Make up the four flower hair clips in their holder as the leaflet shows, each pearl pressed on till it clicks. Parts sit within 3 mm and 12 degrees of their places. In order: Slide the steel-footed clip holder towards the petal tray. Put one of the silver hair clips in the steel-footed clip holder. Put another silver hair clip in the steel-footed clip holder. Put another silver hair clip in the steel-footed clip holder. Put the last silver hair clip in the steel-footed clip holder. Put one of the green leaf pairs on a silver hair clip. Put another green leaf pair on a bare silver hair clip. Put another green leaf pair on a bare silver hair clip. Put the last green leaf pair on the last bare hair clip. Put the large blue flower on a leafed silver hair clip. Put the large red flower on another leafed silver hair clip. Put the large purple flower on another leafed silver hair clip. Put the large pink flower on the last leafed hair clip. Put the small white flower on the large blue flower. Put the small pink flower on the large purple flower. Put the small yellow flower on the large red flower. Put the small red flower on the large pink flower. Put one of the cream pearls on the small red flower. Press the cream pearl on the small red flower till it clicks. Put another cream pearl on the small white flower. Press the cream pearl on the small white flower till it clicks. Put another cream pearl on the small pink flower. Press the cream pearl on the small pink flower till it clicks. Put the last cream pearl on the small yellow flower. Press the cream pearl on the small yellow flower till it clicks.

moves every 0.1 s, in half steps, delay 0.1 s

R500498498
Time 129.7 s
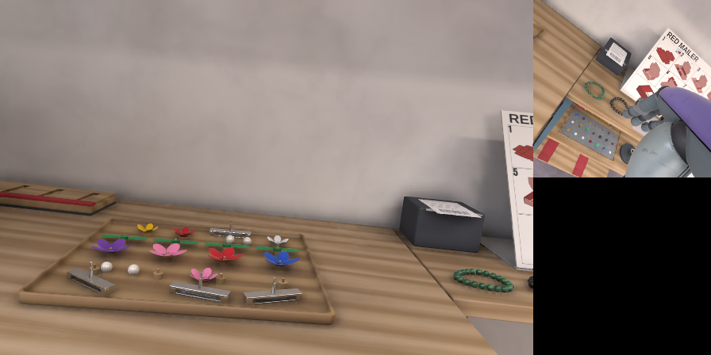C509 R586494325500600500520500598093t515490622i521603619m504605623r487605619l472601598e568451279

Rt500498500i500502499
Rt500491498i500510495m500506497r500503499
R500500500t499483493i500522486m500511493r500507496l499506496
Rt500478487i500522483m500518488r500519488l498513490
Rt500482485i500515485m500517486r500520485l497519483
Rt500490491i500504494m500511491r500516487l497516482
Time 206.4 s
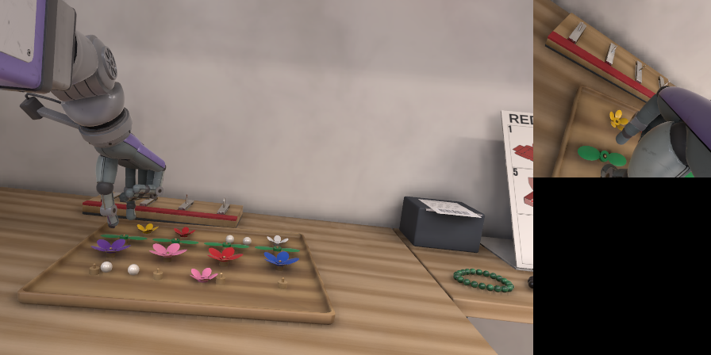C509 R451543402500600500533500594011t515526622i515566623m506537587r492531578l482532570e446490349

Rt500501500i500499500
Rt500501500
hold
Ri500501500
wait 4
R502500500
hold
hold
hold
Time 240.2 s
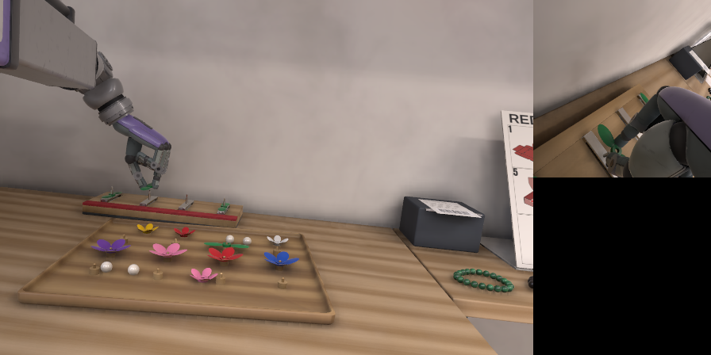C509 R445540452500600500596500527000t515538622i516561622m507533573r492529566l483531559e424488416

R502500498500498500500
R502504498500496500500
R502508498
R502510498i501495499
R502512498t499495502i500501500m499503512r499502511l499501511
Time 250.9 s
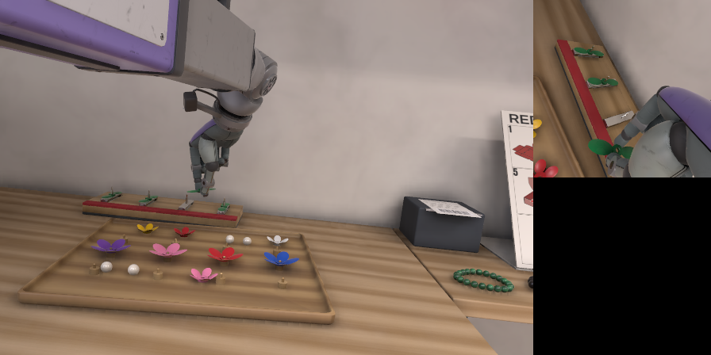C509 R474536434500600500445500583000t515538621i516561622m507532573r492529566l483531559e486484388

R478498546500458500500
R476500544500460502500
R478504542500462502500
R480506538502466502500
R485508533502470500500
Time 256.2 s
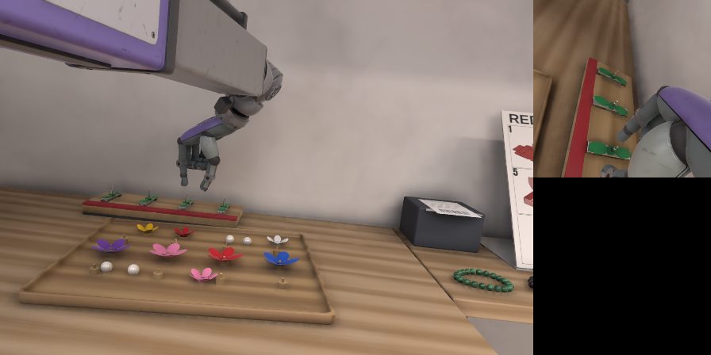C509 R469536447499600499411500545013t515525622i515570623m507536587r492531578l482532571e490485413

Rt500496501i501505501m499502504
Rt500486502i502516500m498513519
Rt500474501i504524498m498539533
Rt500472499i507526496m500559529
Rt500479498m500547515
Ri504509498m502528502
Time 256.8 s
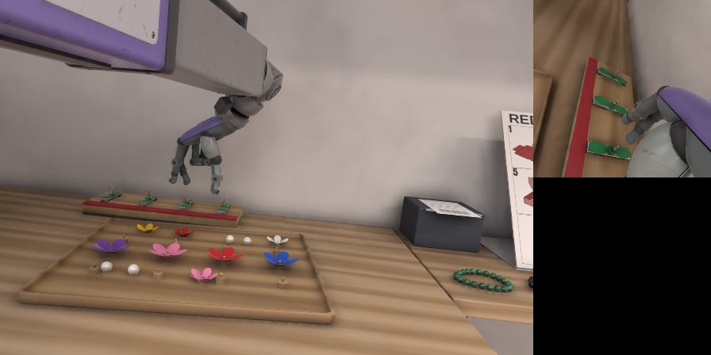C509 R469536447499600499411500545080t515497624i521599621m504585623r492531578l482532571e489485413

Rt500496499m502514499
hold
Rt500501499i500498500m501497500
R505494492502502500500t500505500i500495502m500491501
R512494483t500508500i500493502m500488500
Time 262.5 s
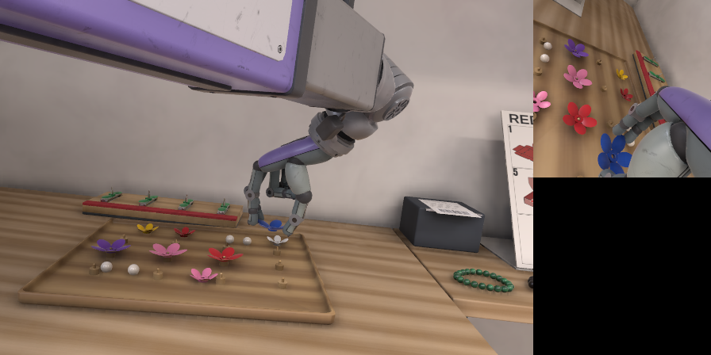C509 R506538395495600503416494554039t515520622i524574623m506574623r492531577l482532569e519487362

R436494588502490500500
R433498590502490500500
R433498590502490500500
R433496590502490500500
R434496588502490500500
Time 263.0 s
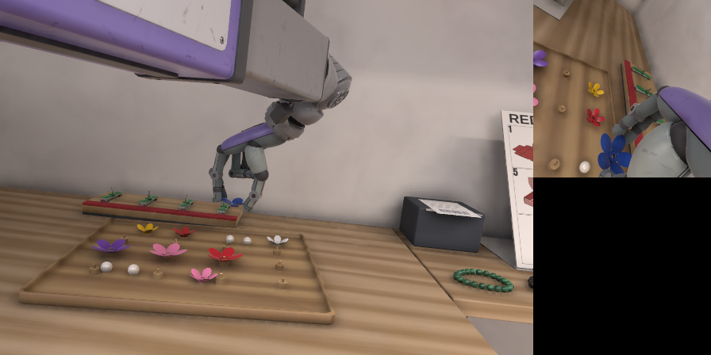C509 R489535418494600502412494546039t515520622i524574623m506574623r492531577l482532569e507486385

R434498588502490500500
R434498588502490502500
R438500583502490502500
R445500575502492500500
R456504560502494500500
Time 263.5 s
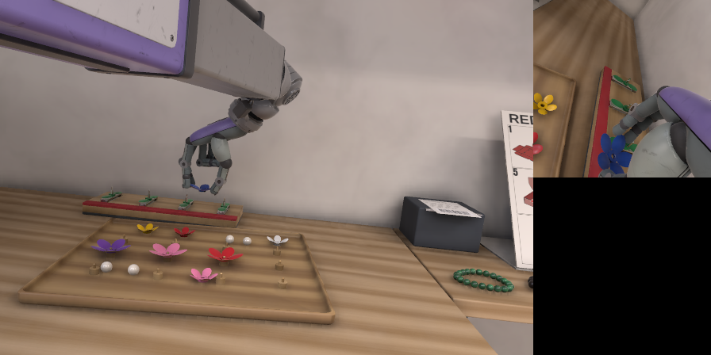C509 R472535440494600502408494538039t515520622i524574623m506574623r492531577l482532569e495486408

R466508547502496500500
R477512530
R489512515500498500500
R498506504
hold
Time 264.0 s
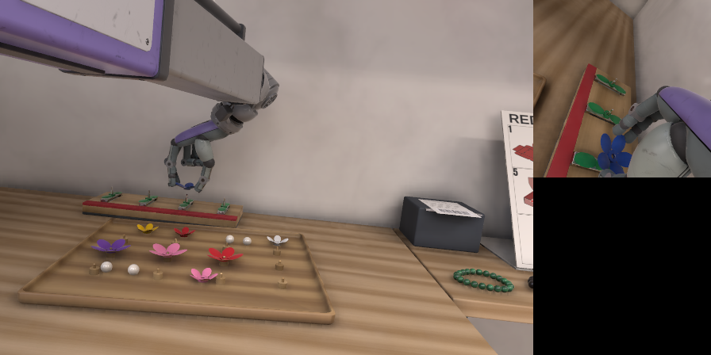C509 R464538451494600502406494535039t515520622i524574623m506574623r492531577l482532569e489488420

R500498498502500500500
hold
hold
R502500496508500501500
R504502496512502499500
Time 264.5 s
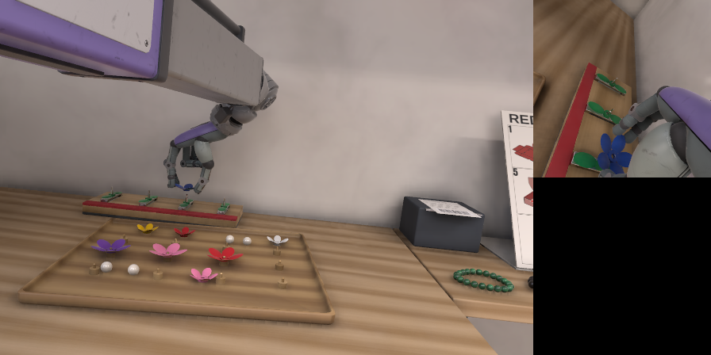C509 R464539452494600502406494534039t515520622i524574623m506574623r492531577l482532569e488488420

R504506496510502499500
R502510498
R500514498502500500500
R500514498
R500510498
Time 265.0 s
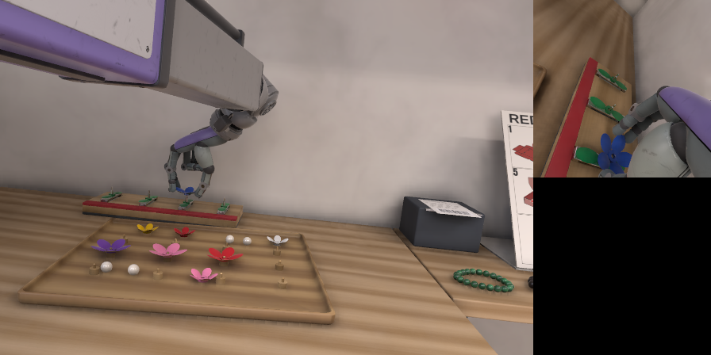C509 R464541452495600508407492535039t515520622i524574623m506574623r492531577l482532569e488491417

R500506498
R500502498
R500502498t500501500
hold
Rt500499500i500501500m500501500r500500501
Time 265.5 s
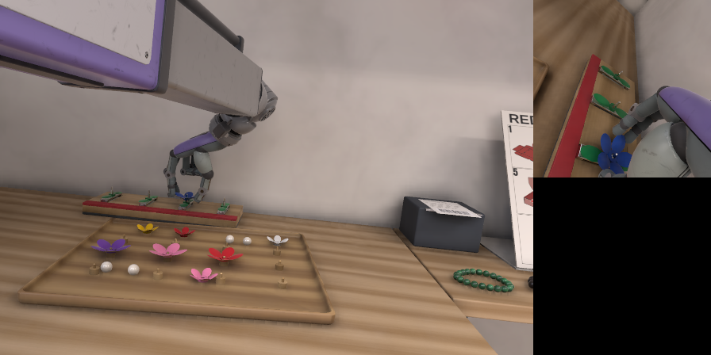C509 R464543452495599508407492535039t515520622i524574623m506574623r492531577l482532569e488493417

Rr500500499
Rt500499500i500502500m500502500r500500499
Rt500498500i500502500r500500499
Rt500495500i500506500m500505500r500500501l500500501
Rt500496500i500505500m500504500
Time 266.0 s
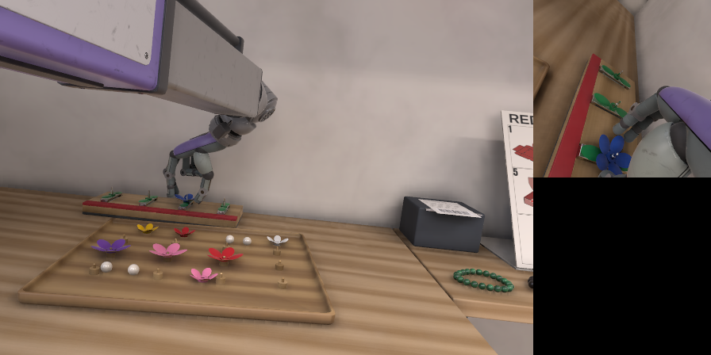C509 R464543452495599508407492535043t515519622i524576623m506576623r492531577l482532569e488493417

Rt500498500i500503500l500501502
hold
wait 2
R502490498
R502480496
R505468490
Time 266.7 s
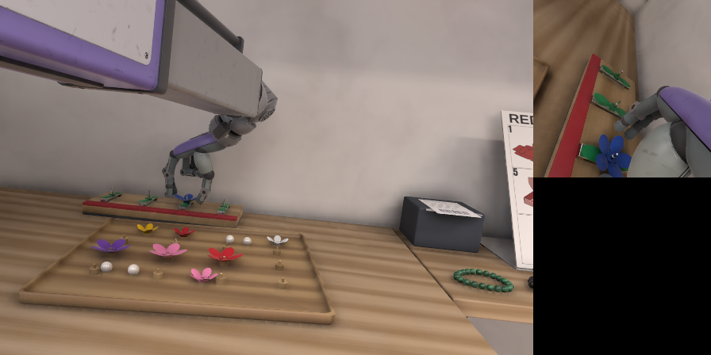C509 R464543452495599508407492535050t515515622i524580623m506580623r492531578l482532570e488493417

R508462479500502500500
R516466455498504500500
R526476432498508502500
R534486415498510502500
R539492405498510502500
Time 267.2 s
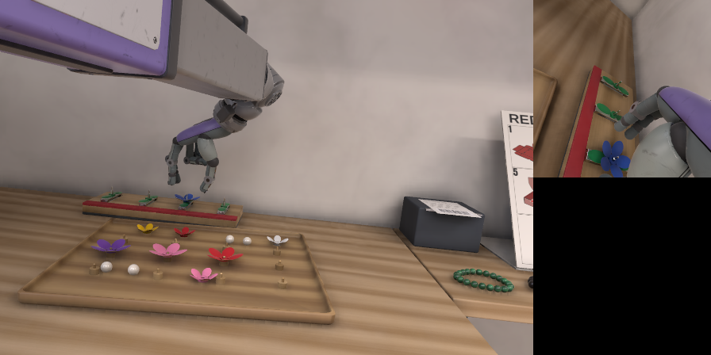C509 R467536444495600508408492537050t515515622i524580623m506580623r492531578l482532570e491486409

R541496399496510500500
R542498397496510500500
R540500397496510500500
R542500397496510500500
R542498397496510502500
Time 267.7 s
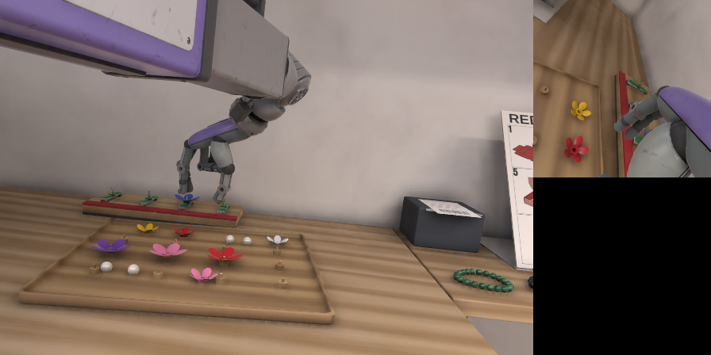C509 R476535422495600507411492545050t515515622i524580623m506580623r492531578l482532570e497486383

R541500399496510502500
R537504407496510500500
R532510419496508500500
R526520436496506500500
R521526452498504500500
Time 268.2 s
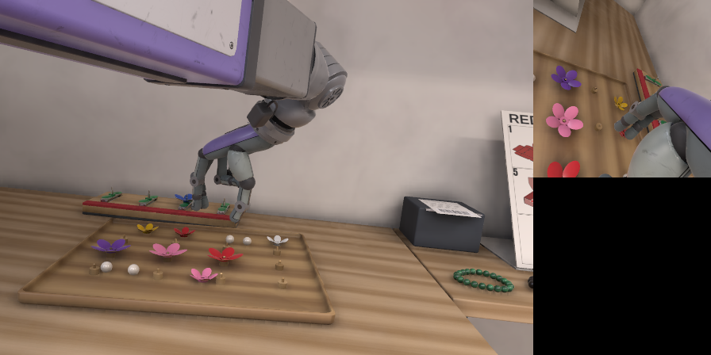C509 R486536398495600505415493553050t515515622i524580623m506580623r492531578l482532570e503486360

R513524473498504500500
R505518486
R500512496
hold
hold
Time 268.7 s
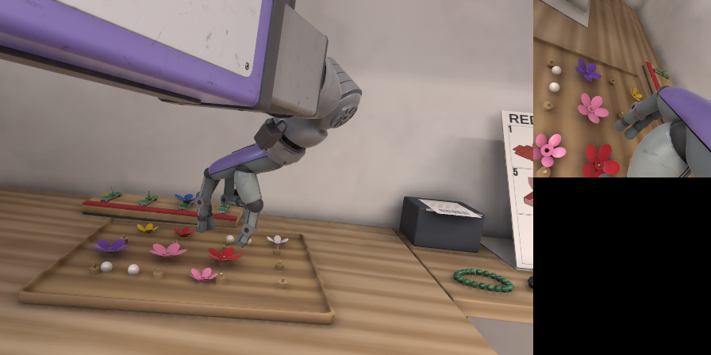C509 R489541390495600504417493556050t515515622i524580623m506580623r492531578l482532570e505491354

hold
R502510498
R502522498500498500500
R500528498
R500524498
R500518498
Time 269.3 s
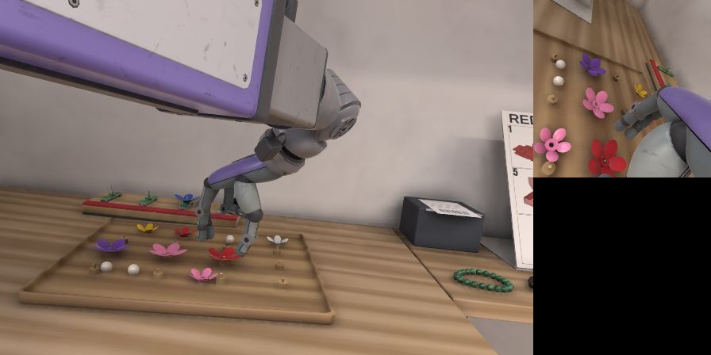C509 R489545390495600504417494555050t515515622i524580623m506580623r492531578l482532570e505494354

R500512500
R500508500
hold
R500502498
Rt500502500i500501500m500499500
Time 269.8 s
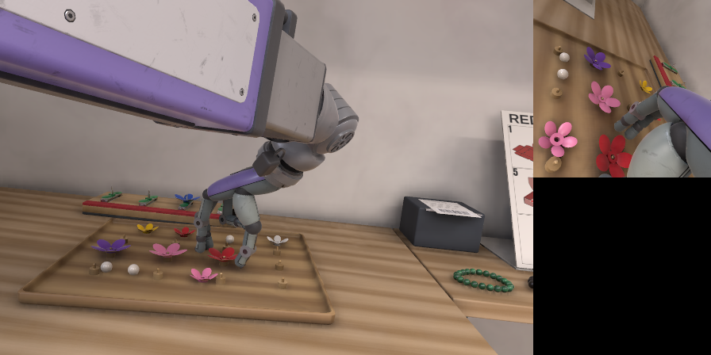C509 R489549390495600504417494555050t515515622i524580623m506580623r492531578l482532570e505497354

Rt500506500i500498500m500495500
Rt500505500i500494500
Ri500493500m500495500
Rt500496500i500498500m500497500
Ri500498500
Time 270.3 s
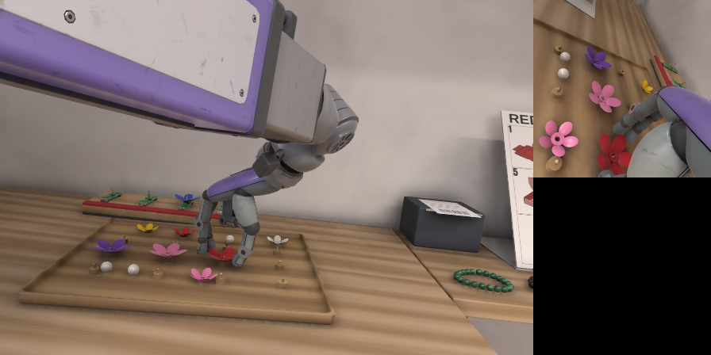C509 R489549390495600504417494555041t515519622i524575623m506575623r492531578l482532570e505497354

Rt500500499i500497500
Rt500502500r500500498l500500499
Ri500499500r499500500l500500501
Rt500504500l500500501
Rt500502500r500500499l501500500
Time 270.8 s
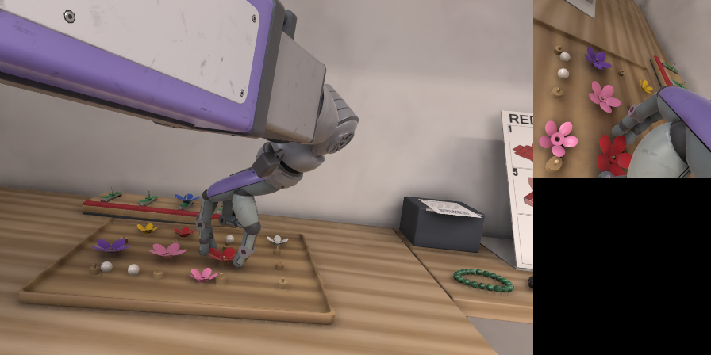C509 R489549390495600504417494555040t515518622i524572623m506573623r492531578l482532570e505497354

Ri500496500m500499500
Rr500500498l501500499
Rr500500498
hold
hold
